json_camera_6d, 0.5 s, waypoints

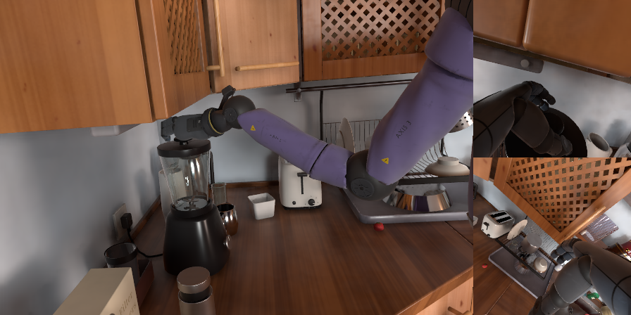R 579 -308 741, 8 96 25, 7 -26 96, 83, tips 17 -11 104, 26 92 107, 7 92 107. L -134 -58 861, -25 31 92, 97 2 26, 63, tips 17 -1 106, 26 -80 107, 7 -80 107. Camera 512, -8 -96 -26
{"right": {"position": [0.579, -0.308, 0.741], "rotation": [-0.994, 0.063, 0.086, 0.067, -0.261, 0.963], "gripper": 0.083, "thumb": [0.017, -0.011, 0.104], "index": [0.026, 0.092, 0.107], "middle": [0.007, 0.092, 0.107]}, "left": {"position": [-0.134, -0.058, 0.861], "rotation": [-0.067, -0.949, 0.307, 0.966, 0.015, 0.258], "gripper": 0.063, "thumb": [0.017, -0.001, 0.106], "index": [0.026, -0.080, 0.107], "middle": [0.007, -0.080, 0.107]}}

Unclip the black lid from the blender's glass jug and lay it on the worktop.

{"right": {"position": [0.579, -0.308, 0.741], "rotation": [-0.994, 0.062, 0.086, 0.067, -0.262, 0.963], "gripper": 0.083, "thumb": [0.017, -0.011, 0.104], "index": [0.026, 0.092, 0.107], "middle": [0.007, 0.092, 0.107]}, "left": {"position": [-0.134, -0.052, 0.863], "rotation": [-0.067, -0.949, 0.307, 0.966, 0.015, 0.258], "gripper": 0.063, "thumb": [0.017, -0.001, 0.106], "index": [0.026, -0.080, 0.107], "middle": [0.007, -0.080, 0.107]}}
